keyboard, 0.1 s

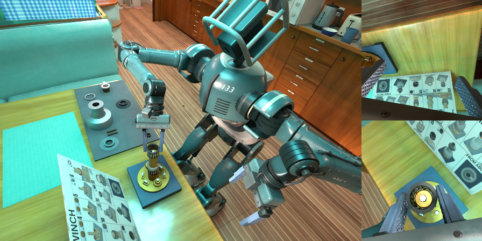R -50 552 439, 3 82 -58, -100 -1 -6, 44. L 209 519 250, -34 94 -1, 6 1 -100, 110. Base. Camera 772, 6 68 73, 100 -9 0

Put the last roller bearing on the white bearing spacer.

R> f2 x10
